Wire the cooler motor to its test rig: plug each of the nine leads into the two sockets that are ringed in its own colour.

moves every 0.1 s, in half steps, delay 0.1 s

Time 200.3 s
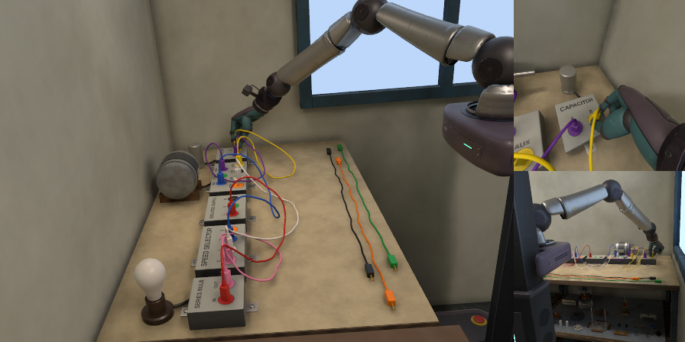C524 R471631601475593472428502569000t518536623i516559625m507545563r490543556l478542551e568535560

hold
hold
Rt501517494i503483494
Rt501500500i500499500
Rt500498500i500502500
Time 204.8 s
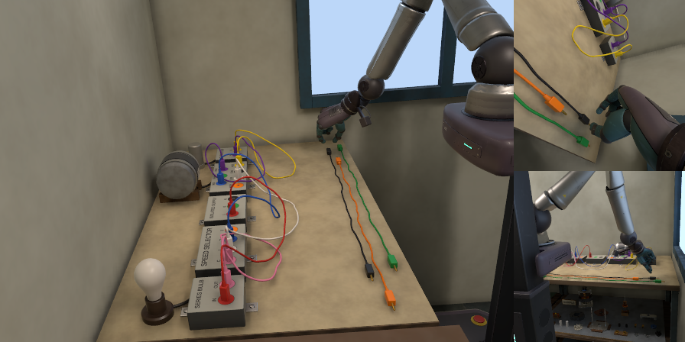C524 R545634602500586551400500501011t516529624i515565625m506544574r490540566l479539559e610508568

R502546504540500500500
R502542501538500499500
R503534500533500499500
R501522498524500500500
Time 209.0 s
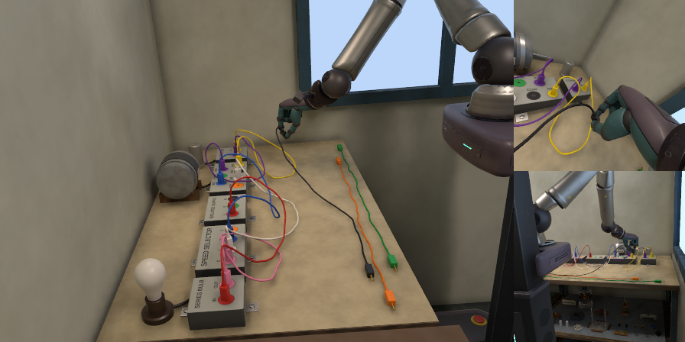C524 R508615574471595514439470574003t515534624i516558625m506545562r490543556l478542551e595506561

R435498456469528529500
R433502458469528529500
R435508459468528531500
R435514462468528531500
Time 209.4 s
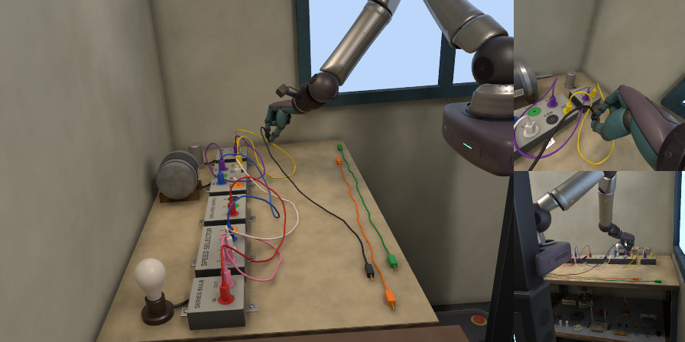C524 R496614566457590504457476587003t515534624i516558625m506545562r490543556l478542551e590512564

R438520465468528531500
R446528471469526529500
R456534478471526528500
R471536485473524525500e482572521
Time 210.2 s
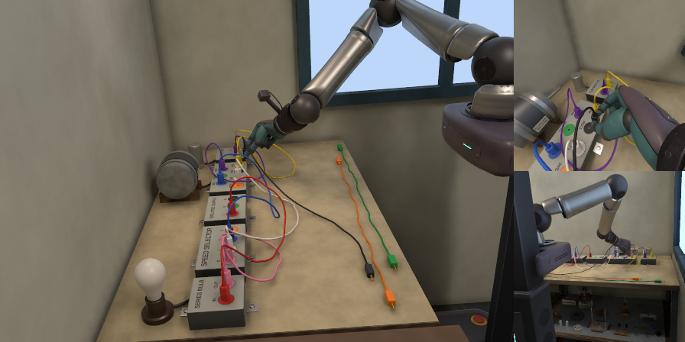C524 R481622558433574492487498599003t515534624i516558625m506545562r490543556l478542551e581533569

hold
hold
hold
R490502496
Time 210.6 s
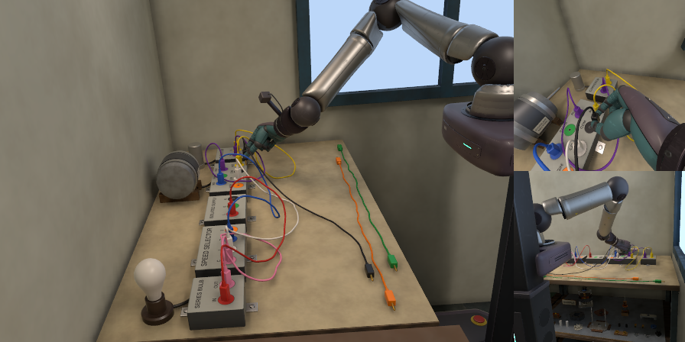C524 R480623558432572492488500599003t515534624i516558625m506545562r490543556l478542551e581534570

R480508493501500498500
R471512491
R472512489
R480510493501500498500
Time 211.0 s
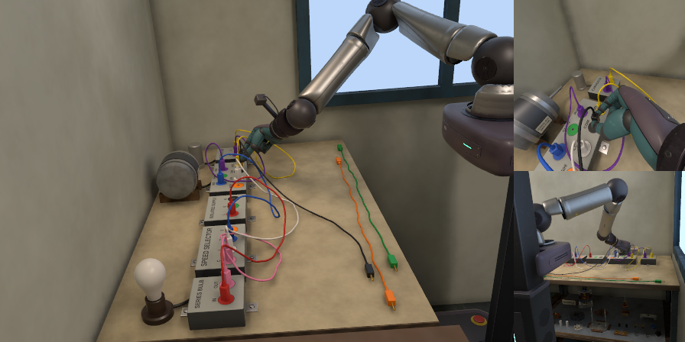C524 R477624557432573493488499599003t515534624i516558625m506545562r490543556l478542551e579535569

R488510495
R497510497
R501510498
R501510498
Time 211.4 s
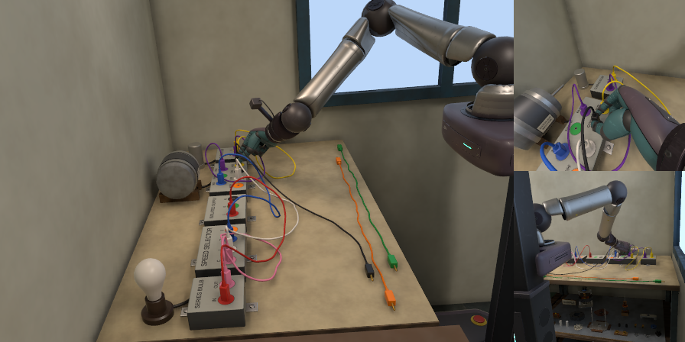C524 R475626556433573493488499599003t515534624i516558625m506545562r490543556l478542551e576537567

R503510500
hold
hold
hold
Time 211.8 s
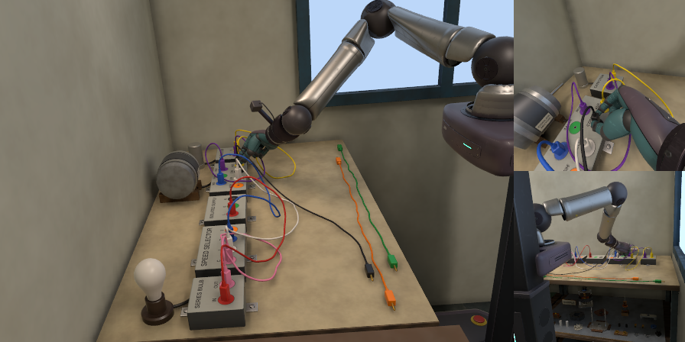C524 R475628556432573493488499599002t516534624i516558625m506545562r490543556l478542551e575538567

hold
R498506499502500489500t501513496i503486494
R496510499504500474500t501517494i503482492
R494512498504500461500t502521492i504478490e465480467
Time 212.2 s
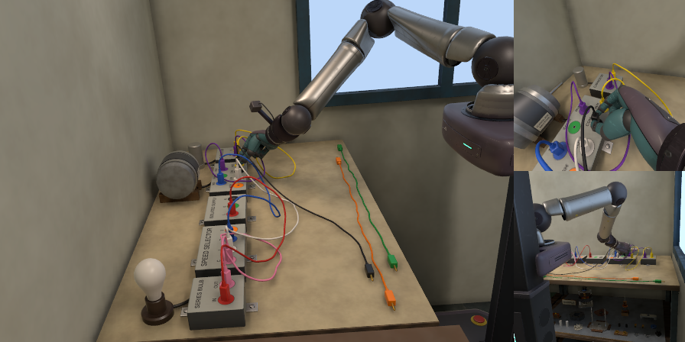C524 R475628557434575493488499599002t516534624i517557625m506545562r490543556l478542551e575538567

R495512496504500453500t501525490i504476489e461482463
R495508496505502451500t501523491i504478490e459488462
R500510494505500451500t501524490i504476489
R505516494t501527488i504473486
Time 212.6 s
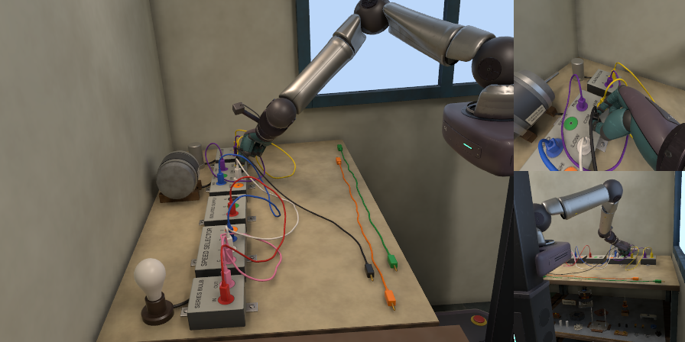C524 R475630556452587496488498599002t517534624i517557625m506545562r490543556l478542551e570535562

R510520495500500484500t502530487i504470484
R511524496t502531486i504468482
R505520497499500502500
R504522495
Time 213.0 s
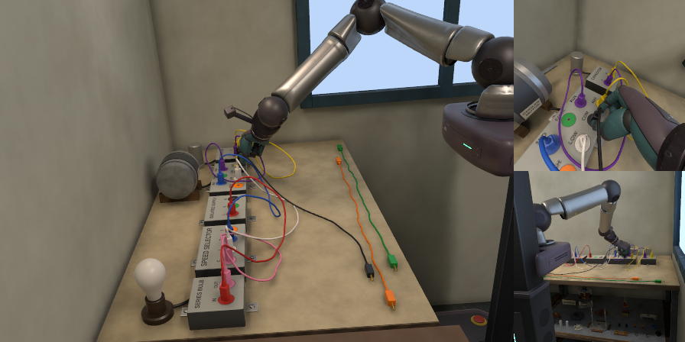C524 R475632556463593497488498599001t516535624i517557625m506545562r490543556l478542551e567535559

R505522494
R508522494
hold
R504510498
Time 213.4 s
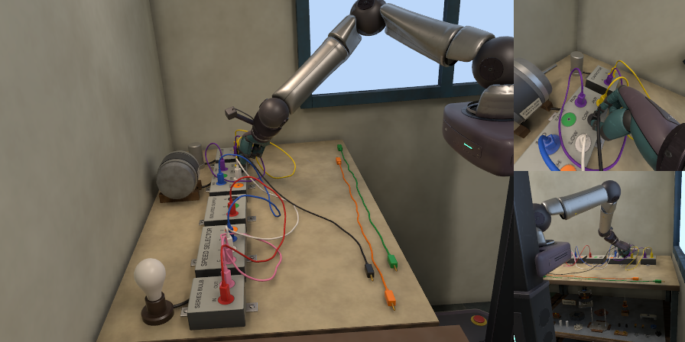C524 R475632556462592497488498599001t517535623i517557625m506545562r490543556l478542551e566535559

R497498500
R497496500
Rt503532485i505469483
R500498500
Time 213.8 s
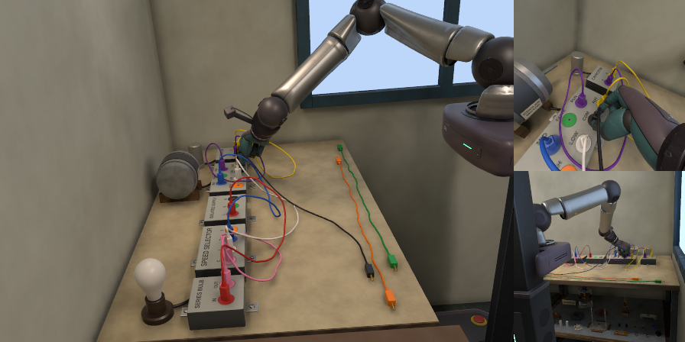C524 R475632556463593497488499599001t515535624i517557625m506545562r490543556l478542551e566535559

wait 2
Rt502517494i502483493
Rt500501500i500500501
Rt500498500i500502500
Rt500496500i500504500
Rt500496499i500504499
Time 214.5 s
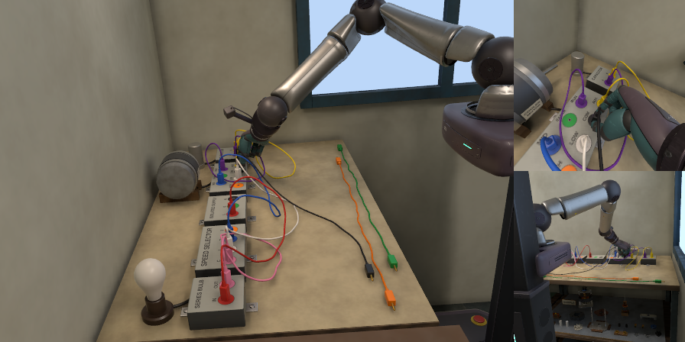C524 R475632556463593497488499599005t515533624i516559626m506545562r490543556l478542551e567535559

hold
Rt501498500m500500502r500499502l500499501
Rt500499501i499502500m500497504r500496504l501498505
R504492498m500499505r500499505l500499504
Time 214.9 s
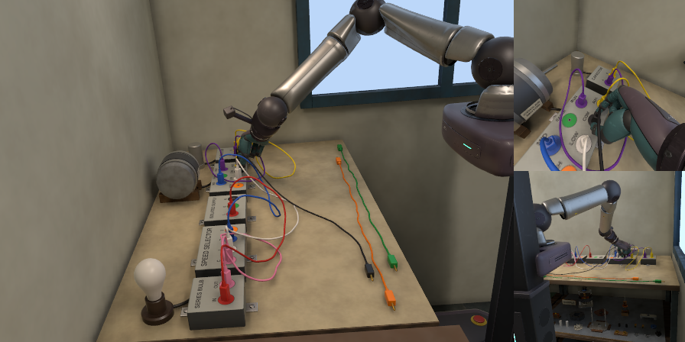C524 R475632556463593497488499599010t515529623i516563625m506545563r490543557l478541551e566535559

R508484499m500499508r500499503l501498504
R520464499r500501505l500499504
R533440499m500500505l501499504
R546418490500494500500
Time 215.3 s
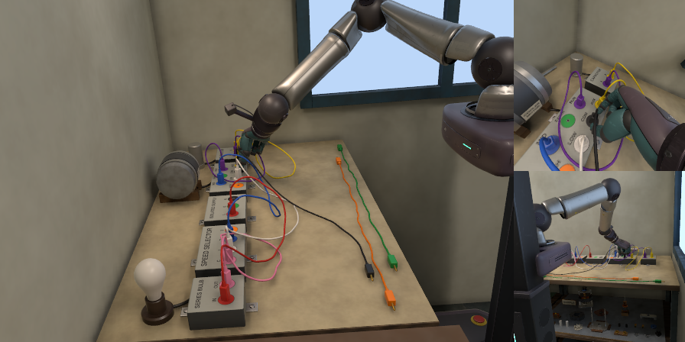C524 R476629556463593497488499599010t515529624i515565625m506543571r490541562l478539557e568533559

R556400475500486500500m500500502r500500502e567418511
R566402454499476502500m500500502l500500501
R570412431497468500500r500499501
R575432411497462500500r500499501
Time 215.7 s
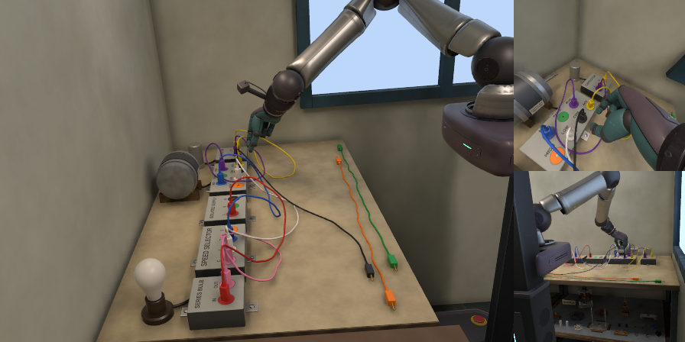C524 R485614552463593493480499598010t515529624i515565625m506543574r490541565l479539559e577520561

R574450397497458500500
R574468390497458500500e553450493
R573482383496458502500e544464496
R572492380496458502500e531476498
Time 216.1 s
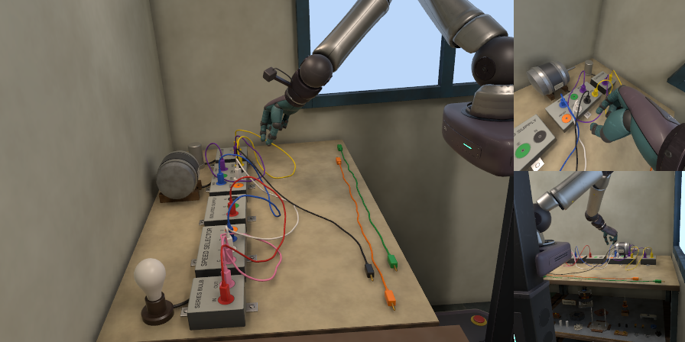C524 R496606538465592485461500592010t515529624i515565625m506543574r490540566l479539560e588509560

R571500379496458502500e521484497
R568506379496456502500e510492498
R568512379497456503500
R568514379497456503500e487510502
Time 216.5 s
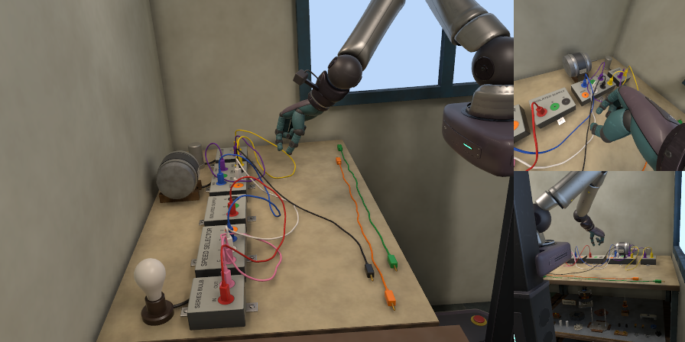C524 R509606516469592474438501579010t515529624i515565625m506543574r490540566l479539560e592505559

R568520379496458502500e476518503
R567524380496458502500e465528504
R565528379496458502500e453536502
R564530381496458502500e443546498
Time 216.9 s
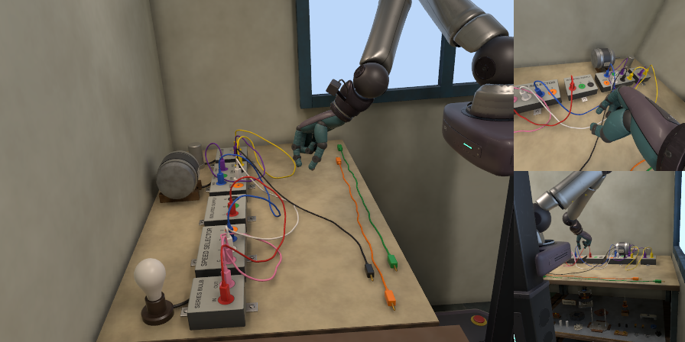C524 R520609496475591466421501561010t515529624i515565625m506543574r490540566l479539560e589507559

R564534381496458502500e431554493
R563540382496458502500e421562487
R563544385497458503500e412570479
R561552387497458500500e407580473
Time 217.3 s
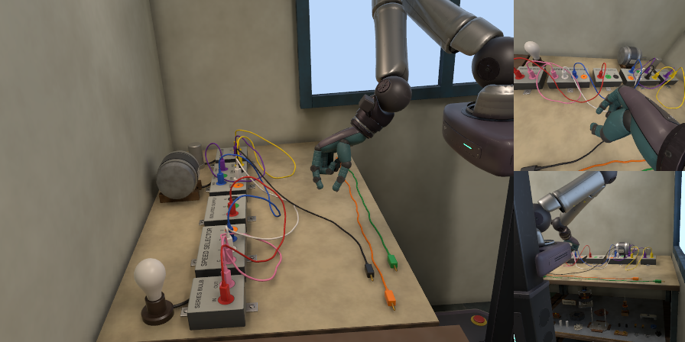C524 R530615476483590460409501541010t515529624i515565625m506543574r490540566l479539560e578515558

R562556389497458500500e407588464
R558562397496458502500
R552566410497458503500
R542564428497460503500
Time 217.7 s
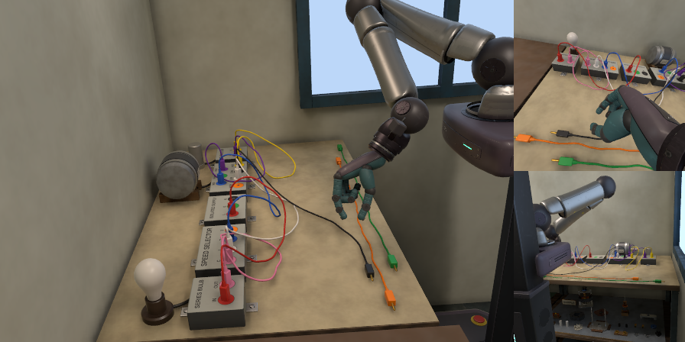C524 R540624459493589455402501519010t515529624i515565625m506543574r490540566l479539560e563529553

R532554448499466502500
R520540467499474502500
R512524484499484502500
R507514492
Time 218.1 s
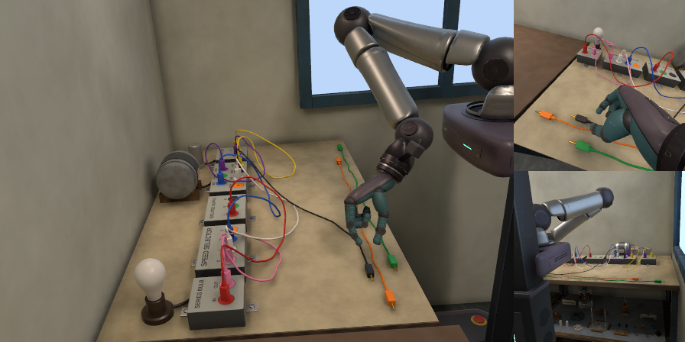C524 R545633450500589454400500500010t515529624i515565625m506543574r490540566l479539560e555540548

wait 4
R502498501
hold
R502498504
hold
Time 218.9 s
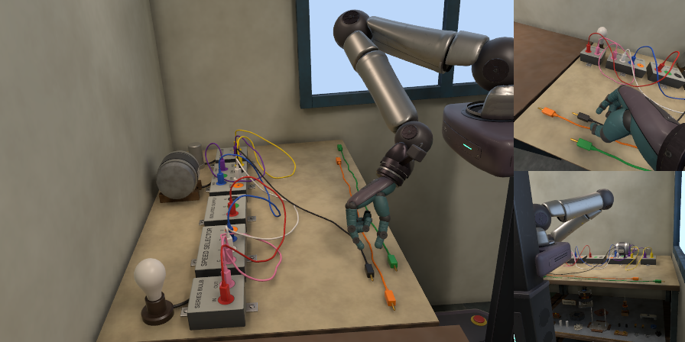C524 R546634449501589454400500498010t515529624i515565625m506543574r490540566l479539560e555542548

hold
hold
hold
R500502494496500499500
R498506487492500501500
